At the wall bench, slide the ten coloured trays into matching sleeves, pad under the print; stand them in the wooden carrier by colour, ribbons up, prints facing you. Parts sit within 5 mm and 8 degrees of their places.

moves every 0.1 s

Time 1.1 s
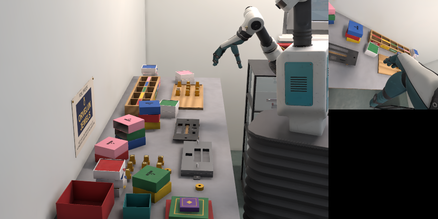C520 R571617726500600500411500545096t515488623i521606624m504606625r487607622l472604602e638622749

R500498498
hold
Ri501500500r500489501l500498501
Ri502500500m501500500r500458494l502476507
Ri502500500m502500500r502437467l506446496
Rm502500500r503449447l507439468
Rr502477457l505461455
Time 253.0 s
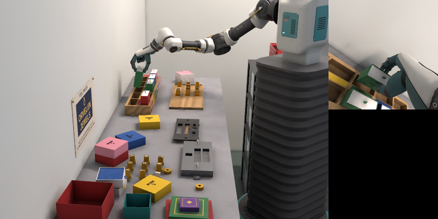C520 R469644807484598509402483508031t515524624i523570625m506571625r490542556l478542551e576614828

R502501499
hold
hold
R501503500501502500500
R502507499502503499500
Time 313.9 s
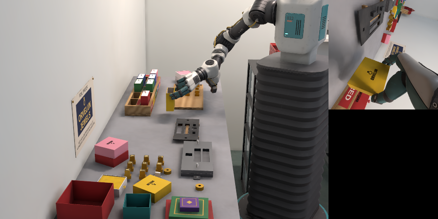C520 R511654741410542508491500400086t515497624i524598625m506598625r490543556l478542551e582612832

Rt501511501i499494501m500495500
hold
hold
hold
R500499498
R499499497t500510501m500496500
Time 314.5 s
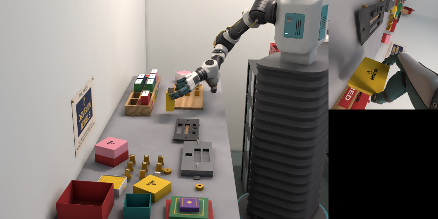C520 R511655740410542508491500400086t516497624i523598625m506598625r490543556l478542551e582612832

Rr499500501
Rt500509501l501500501
Rr500500501
hold
R501500498
R501506498
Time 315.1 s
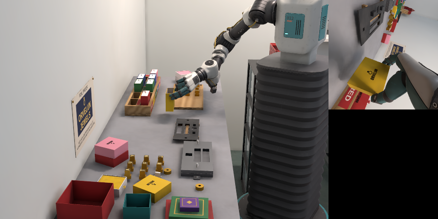C520 R511655740410542508491500400086t516497624i523598625m506598625r490543557l479542552e583613831

R501513499500499500500
R501517499
R500518499501499500500
R500515498
R501511498t500507501i500496501m500497500
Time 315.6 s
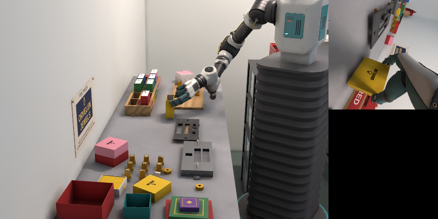C520 R511664740409542507492501400086t516497624i523598625m506598625r490543557l479542552e589619828

R501505498t500502500i500499500m500499500
Rt500499500i500501500m500501500
Rt500497500i500503500m500503500
Rt500495500i500504500m500505500
Rt500491498i500507499m500507500r500500502l500500502
Rt500494499i500505499r500497504l500500503
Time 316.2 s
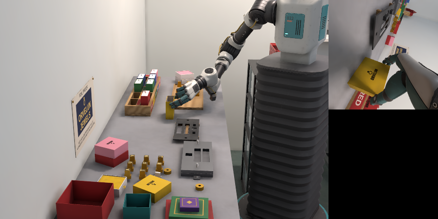C520 R511665740409542507492501400096t515490623i524604625m506604625r490543558l479541552e590621828

Rr500497504l501498505
Ri500499500r500499502l501498504
Rt500501500r500500502l500499502
Rr500500502l500500502
Rr500499503l500500502
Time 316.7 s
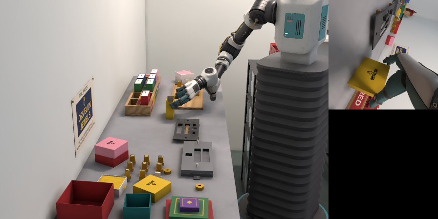C520 R511665740409542507492501400096t515487623i524605624m506607625r490540563l479540557e590620828

Rr500500502
Rr500500502
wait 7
R501498498
R505492498
R510486498
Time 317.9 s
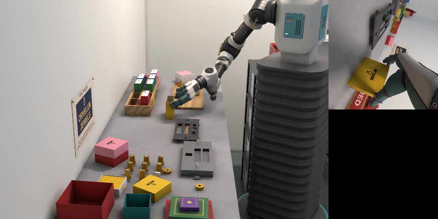C520 R512664740410542507492500400096t515488623i524605624m506607625r490540565l479540559e590620828

R513481497
R511478494
R502479488500501498500
R492484480499502496500
R483488472499502493500
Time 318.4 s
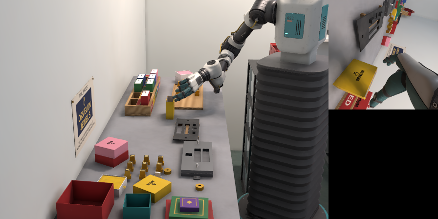C520 R514655736411545508491500400096t515488623i524605624m506607625r490540565l479540559e591622827

R476489465499502491500
R469491458498503489500
R463494452498503488500
R461495449498503487500
R460495449498502487500
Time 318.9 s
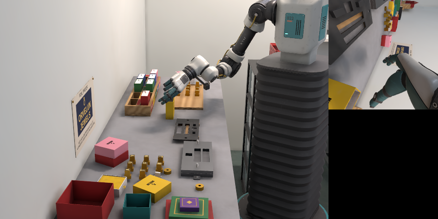C520 R498652715422561511486499401096t515488623i524605624m506607625r490540565l479540559e584637795

R459496450498502487500
R459497453498503487500
R462498456498503488500
R466498461498503490500
R474499471498502493500
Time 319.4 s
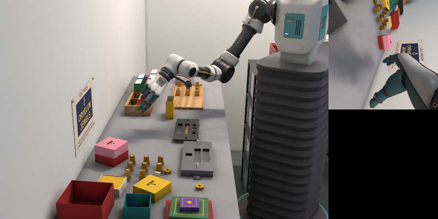C520 R478652691438578512481500402096t515488623i524605624m506607625r490540565l479540559e569631758

R483498482498502495500
R492498493
R498498499
R501499501
hold
